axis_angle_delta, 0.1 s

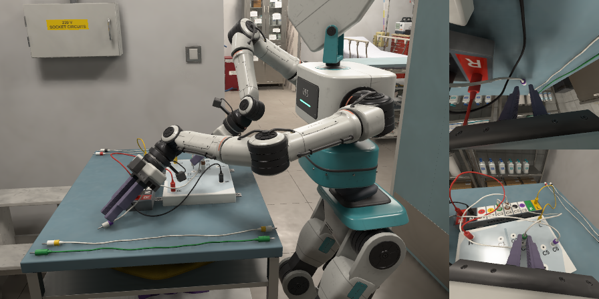R 482 -61 76, 64 -33 -70, -45 -89 0, 13. L 722 204 37, 70 31 -64, -41 91 -1, 26. Base. Camera 530 1158 523, -11 -94 -32, -99 12 -2

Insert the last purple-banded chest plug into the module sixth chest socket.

right position: -0.1 0.1 -0.7; gripper: 0.0
left position: -0.1 0.0 -0.9; rotation: -0.10 0.99 -0.10 0.2
base: 0.0 0.0 0.0
